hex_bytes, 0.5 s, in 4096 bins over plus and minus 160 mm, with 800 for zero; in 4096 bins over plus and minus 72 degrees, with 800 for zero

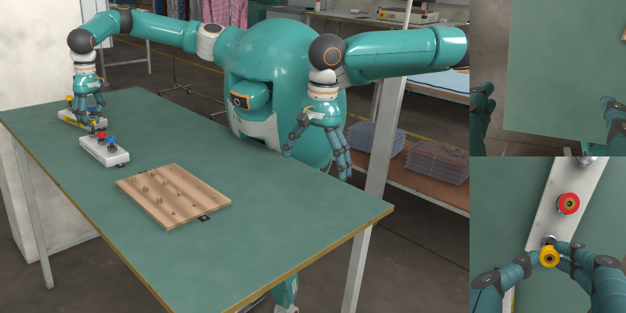R -426 446 1171, 0 100 -1, -45 -1 -89, 15, tips 0 -16 145, 12 16 146, -12 16 146. L 182 391 801, 0 100 0, -74 0 67, 126, tips 0 75 145, 12 -74 147, -12 -74 147. Camera 531, 1 43 90, 100 -2 0

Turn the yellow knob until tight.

81380A8018057FBEA8FDF800800800800800800800800800800800800800800800000800800800800800800800800800
